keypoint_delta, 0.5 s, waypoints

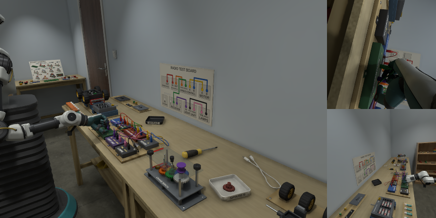R -324 488 1146, 84 54 -8, 14 -7 99, 10, tips 18 30 107, 17 66 109, 6 44 75, -10 41 63, -21 39 58. Base. Camera 533, -1 31 95, 100 3 0

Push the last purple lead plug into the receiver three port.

R492466499501498504500499495t500500500i500496497m499500502r500499503l500500501 B500500500
